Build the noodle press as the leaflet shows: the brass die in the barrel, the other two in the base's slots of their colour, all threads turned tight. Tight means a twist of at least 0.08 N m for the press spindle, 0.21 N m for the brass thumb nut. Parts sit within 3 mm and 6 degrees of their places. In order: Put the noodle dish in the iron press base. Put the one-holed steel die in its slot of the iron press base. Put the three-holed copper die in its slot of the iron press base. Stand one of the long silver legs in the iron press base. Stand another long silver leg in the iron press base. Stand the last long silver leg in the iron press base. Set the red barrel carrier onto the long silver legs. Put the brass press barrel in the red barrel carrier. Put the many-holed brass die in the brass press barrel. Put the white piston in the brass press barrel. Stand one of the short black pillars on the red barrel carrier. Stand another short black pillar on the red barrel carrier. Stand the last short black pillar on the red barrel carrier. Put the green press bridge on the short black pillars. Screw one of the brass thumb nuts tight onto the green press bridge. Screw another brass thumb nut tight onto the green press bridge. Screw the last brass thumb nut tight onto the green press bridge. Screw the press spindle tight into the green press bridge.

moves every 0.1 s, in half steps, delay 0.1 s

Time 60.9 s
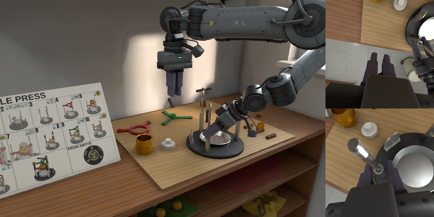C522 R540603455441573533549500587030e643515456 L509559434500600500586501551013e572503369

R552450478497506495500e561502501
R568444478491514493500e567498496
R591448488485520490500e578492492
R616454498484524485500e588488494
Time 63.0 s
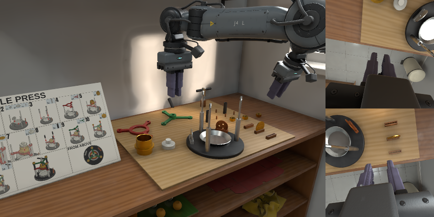C522 R605574474481593532586500551030e693504457 L509560434500600500586501551013e572503369

R500542500e500542500 L500542500e500542500
R500552500e500542502 L500552500e504542503
R500550500e500542502 L500550500e504542503
R500542500e500540500 L500542500e500542500
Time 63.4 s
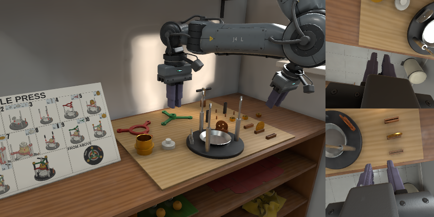C522 R605584474481593532586500551030e693512457 L509570434500600500586500551013e572512370

R500540500e500540500 L500540500e498540500
R500540500e500540500 L500540500e500540500
R502538500e500540500 L500540500e500540500
R500538500e500542500 L500538500e500540500
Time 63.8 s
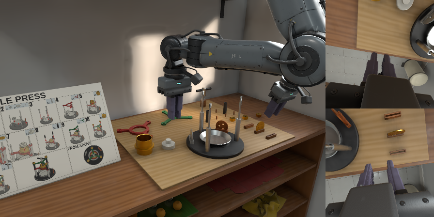C522 R605593474481593532586500551030e693521457 L509579434500600500586501551013e572521370

R500532500e498542498 L500532500e496540497
R500518500e498532498 L500518500e495530495
hold
hold
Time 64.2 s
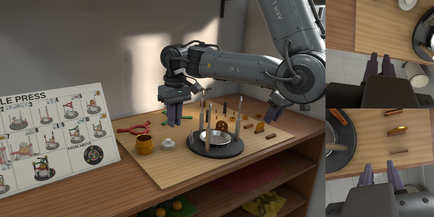C522 R605599474480593532586500552030e693530457 L509584434499600500586501551013e572529369

hold
hold
hold
L485512520500518500524
L469526542500536502500
